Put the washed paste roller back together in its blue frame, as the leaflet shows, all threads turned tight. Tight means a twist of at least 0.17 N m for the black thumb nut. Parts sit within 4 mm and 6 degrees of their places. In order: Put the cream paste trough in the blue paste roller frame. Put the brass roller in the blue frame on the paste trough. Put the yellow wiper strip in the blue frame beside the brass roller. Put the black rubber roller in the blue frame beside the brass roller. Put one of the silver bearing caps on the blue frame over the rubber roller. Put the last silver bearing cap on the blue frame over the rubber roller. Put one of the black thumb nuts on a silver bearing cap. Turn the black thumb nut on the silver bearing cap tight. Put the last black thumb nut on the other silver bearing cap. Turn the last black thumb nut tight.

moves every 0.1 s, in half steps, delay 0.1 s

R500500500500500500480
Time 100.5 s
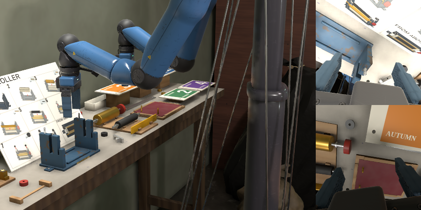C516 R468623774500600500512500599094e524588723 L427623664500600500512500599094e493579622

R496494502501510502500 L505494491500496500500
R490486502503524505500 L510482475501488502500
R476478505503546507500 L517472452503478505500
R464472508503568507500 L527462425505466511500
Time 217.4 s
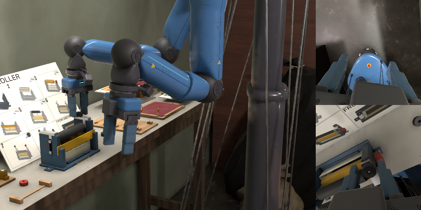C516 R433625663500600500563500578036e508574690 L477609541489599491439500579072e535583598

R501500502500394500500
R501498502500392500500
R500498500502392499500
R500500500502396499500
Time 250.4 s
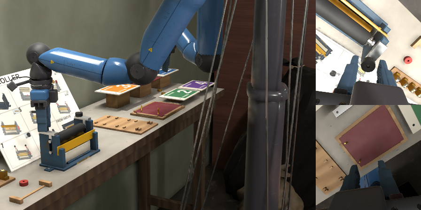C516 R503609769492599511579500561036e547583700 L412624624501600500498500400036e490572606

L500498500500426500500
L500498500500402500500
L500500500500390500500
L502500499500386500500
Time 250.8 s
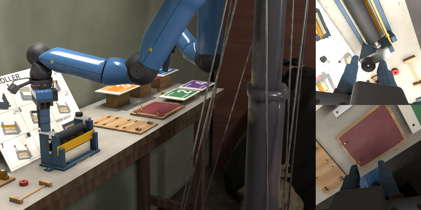C516 R503609769492599511579500561036e547583700 L412624624501600500548500413036e490572606

L502500499500384500500
L500500500500384500500
L500498500500384500500
L500498500500384500500
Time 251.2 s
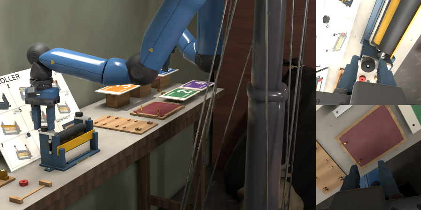C516 R503609769492599511579500561036e547583700 L413624624500600500598500482036e490572606

L500500500500384500500
L500500500500386500500
L500500500500386500500
L500500500500384500500
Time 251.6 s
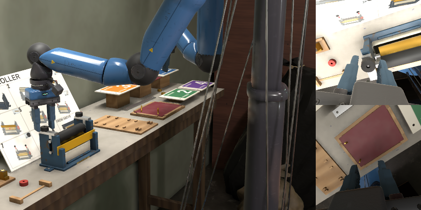C516 R503609769492599511579500561036e547583700 L413624624500600500576500565036e490572606

L500500500500384500500
L500498500500384500500
L500498500500384500500
L500500500500386500500
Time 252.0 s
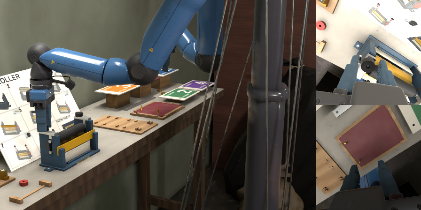C516 R503609769492599511579500561036e547583700 L412624624500600499498500600036e490572606

L502500499500386500500
L502500499501384502500
L500500500501384502500
L500498500502384499500
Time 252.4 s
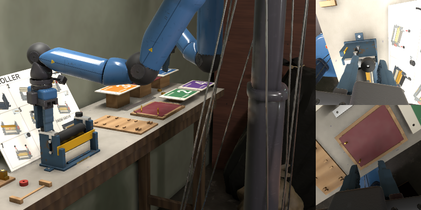C516 R503609769492599511579500561036e547583700 L413624624500600499421500562036e490572606

L500498500502384499500
L500500500500384500500
L500500500500386500500
L500500500500386500500
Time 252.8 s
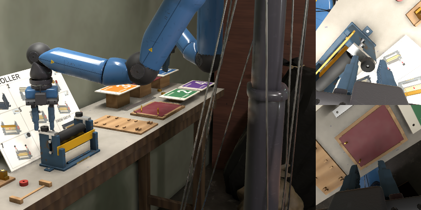C516 R503609769492599511579500561036e547583700 L413624624500600500402500478036e490572606

L502500499500396500500
L502498499500414500500
L500498500500442500482
L500500500500474500500
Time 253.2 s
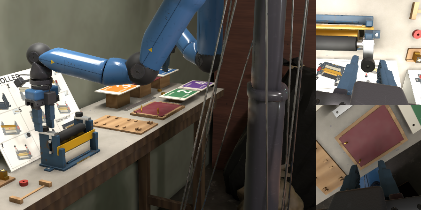C516 R503609769492599511579500561036e547583700 L413624624500600500446500416036e490572606

hold
hold
hold
hold
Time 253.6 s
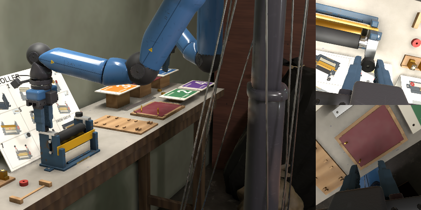C516 R503609769492599511579500561036e547583700 L413624624501600500456500410025e490572606

L500500500500516500500
L500500500500544500492
L500500500500574500500
L500500500500598500500
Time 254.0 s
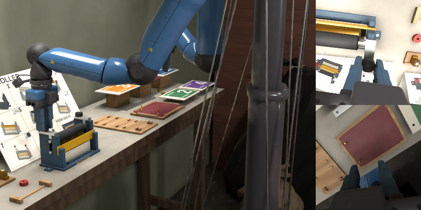C516 R503609769492599511579500561036e547583700 L413624624501600500442500418024e490572606

L500500500500610500500
L500500500500614500500
L500500500500616500500
L500500500500616500500
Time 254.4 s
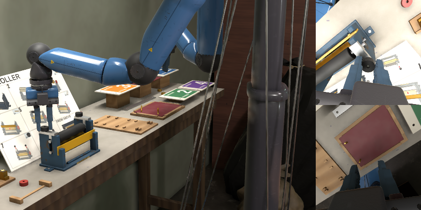C516 R503609769492599511579500561036e547583700 L413624624501600500401501485024e490572606

L500500500500616500500
L500500500500616500500
L500500500500616500500
L500500500500616500500
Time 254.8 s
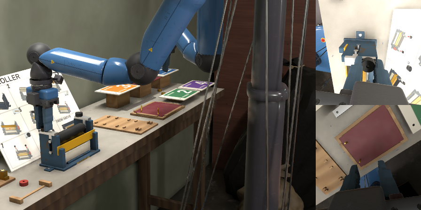C516 R503609769492599511579500561036e547583700 L413624624500600500426501567024e490572606

L500500500500616500500
L500500500500616500500
L500500500500616500500
L500500500500616500500
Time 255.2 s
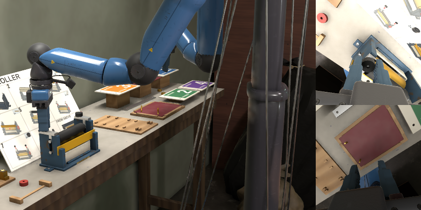C516 R503609769492599511579500561036e547583700 L413624624500600500505500600024e490572606

L500500500500614500500
L500500500500614500500
L500500500500616500500
L500500500500616500500
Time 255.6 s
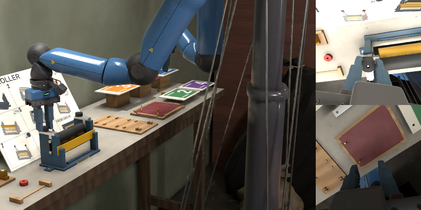C516 R503609769492599511579500561036e547583700 L413624624500600500580500559024e490572606

L500500500500616500500
L500500500500616500500
L500500500500614500500
L500500500500616500500
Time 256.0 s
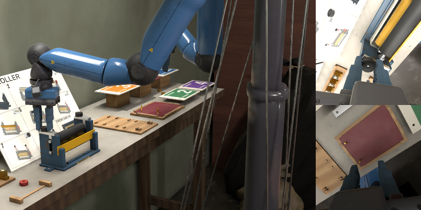C516 R503609769492599511579500561036e547583700 L413624624500600500597500475024e490572606

L500500500500616500500
L500500500500616500500
L500500500500606500500
L500500500500586500500
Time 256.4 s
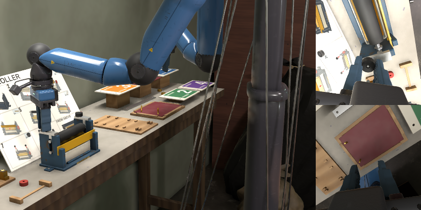C516 R503609769492599511579500561036e547583700 L413624624500600500542500409024e490572606

L500500500500558500500
hold
L500500500500506500500
hold
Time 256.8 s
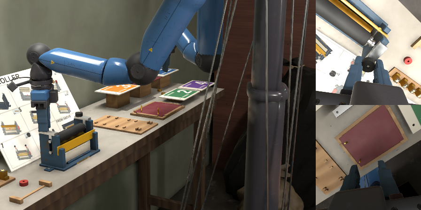C516 R503609769492599511579500561036e547583700 L413624624500600500498500400024e490572606

hold
L500500500500498500512
hold
hold
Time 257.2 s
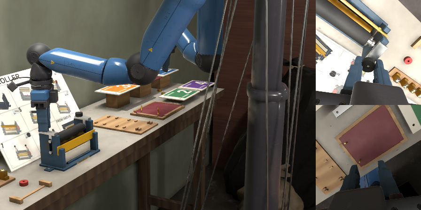C516 R503609769492599511579500561036e547583700 L413624624500600500498500400024e490572606

hold
hold
hold
L500498500500486500500
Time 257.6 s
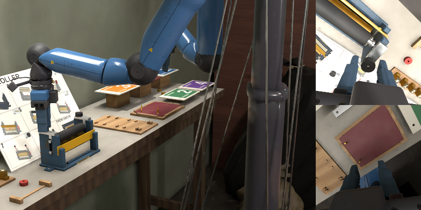C516 R503609769492599511579500561036e547583700 L413624624500600500498500400036e490572606

L500498500500462500500
L500500500500434500500
L500500500500410500500
L500500500500398500500
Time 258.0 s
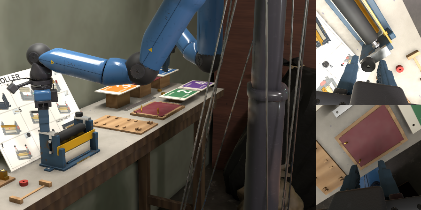C516 R503609769492599511579500561036e547583700 L412624624500600500535500406036e490572606

L500500500500394500500
L502500499500392500500
L502498499500394500500
L500498500500392500500
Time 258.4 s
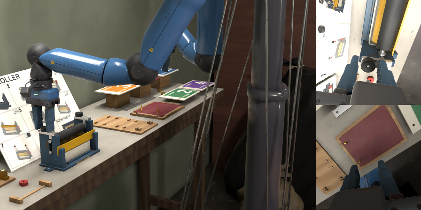C516 R503609769492599511579500561036e547583700 L413624624500600500592500461036e490572606

L500500500500392500500
L500500500500394500500
L500500500500394500500
L500500500500392500500
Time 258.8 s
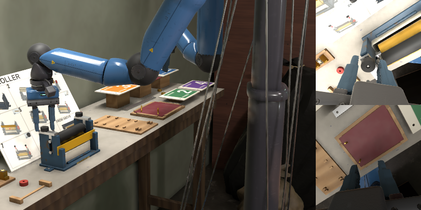C516 R503609769492599511579500561036e547583700 L413624624500600500591500541036e490572606

L500500500500392500500
L500498500502392499500
L500498500502392499500
L500500500500404500500
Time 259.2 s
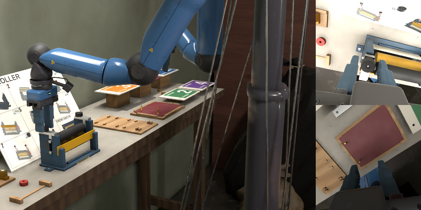C516 R503609769492599511579500561036e547583700 L413624624500600500531500595036e490572606

L500500500500424500500
L500500500500450500482
L500500500500478500500
hold
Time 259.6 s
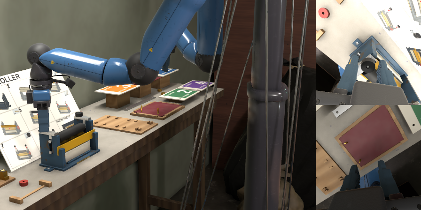C516 R503609769492599511579500561036e547583700 L412625624500600500482500598036e490572606

L502498499500500500500
hold
hold
L500498500500514500500
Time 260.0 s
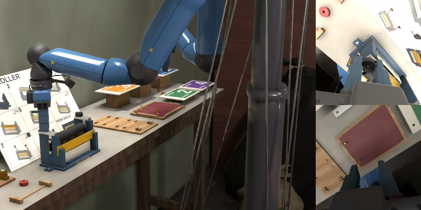C516 R503609769492599511579500561036e547583700 L412624624500600500481500598024e490572606

L500498500500536500493
L500498500500562500504
L500498500500586500500
L500498500500598500500
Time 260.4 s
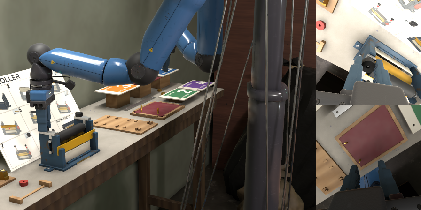C516 R503609769492599511579500561036e547583700 L412624624500600500517500599024e490572606

L500498500500602500500
L500498500500604500500
L500498500500604500500
L500498500500602500500
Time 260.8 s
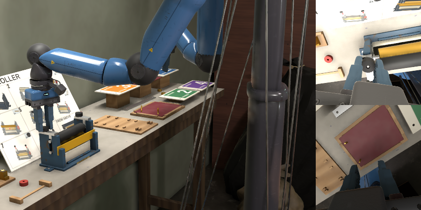C516 R503609769492599511579500561036e547583700 L413624624500600500582500558024e490572606

L500498500500602500500
L500498500500604500500
L500498500500604500500
L500498500500604500500
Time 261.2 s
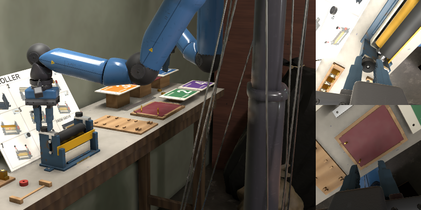C516 R503609769492599511579500561036e547583700 L413625624500600500599500483024e490572606

L499498498500604500500
L500500500500594500500
L500500500500574500500
L500500500500548500500
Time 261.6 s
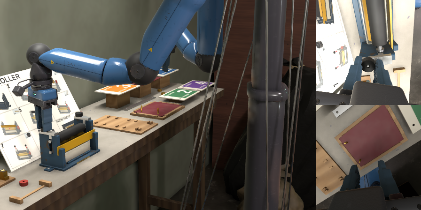C516 R503609769492599511579500561036e547583700 L413624624501600500563500422025e490572606

L500500500500522500500
hold
hold
L500500500500514500500
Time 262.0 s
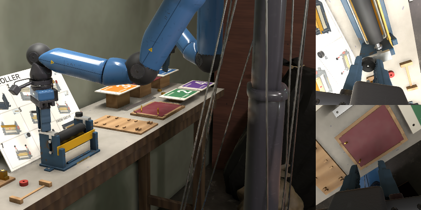C516 R503609769492599511579500561036e547583700 L413624624501600500550500413024e490572606

L500500500500528500500
L500500500500532500500
L501500502501528502500
L501500502501518502500
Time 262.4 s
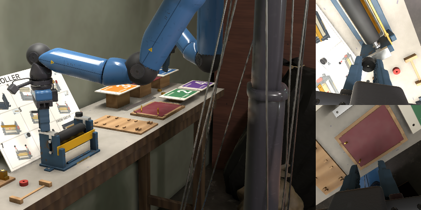C516 R503609769492599511579500561036e547583700 L412624624500600500533500406024e490572606

L500500500500508500500
hold
hold
L500500500500514500500
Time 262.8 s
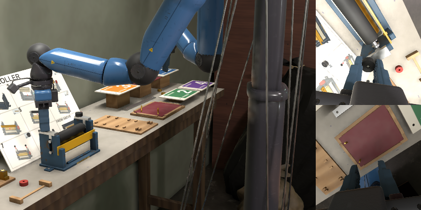C516 R503609769492599511579500561036e547583700 L413624624500600500528500404024e490572606

L500500500500526500500
L500500500500530500500
L500500500500528500500
L500500500500518500500
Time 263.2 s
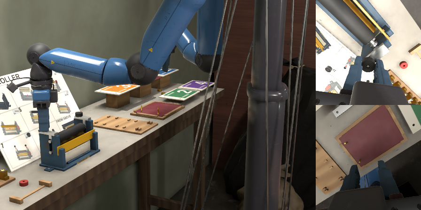C516 R503609769492599511579500561036e547583700 L413624624500600500511500401025e490572606

hold
hold
L500500500500502500512
hold
hold
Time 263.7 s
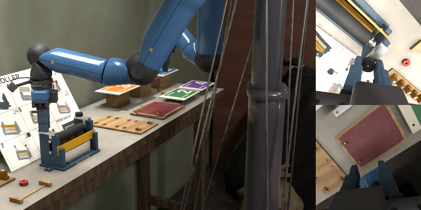C516 R503609769492599511579500561036e547583700 L413624624500600500505500400024e490572606

hold
L500496500
L500486500
L501474497500498500540
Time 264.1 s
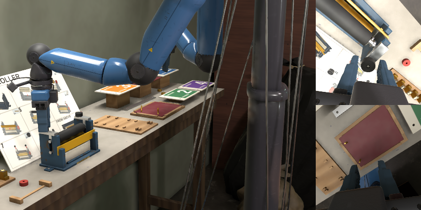C516 R503609769492599511579500561036e547583700 L412624624500600500505500400036e490572606

L501460479500490500540
L499454456500480500540
L498466426500468500530
L496484402500458500500
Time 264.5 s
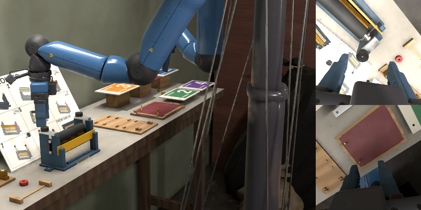C516 R503610769492599511579500561036e547583700 L412616619500600500513500401079e490572604

L494500394500454500500
L494512399500456500500
L495514423499466498500
L495510452499478498500
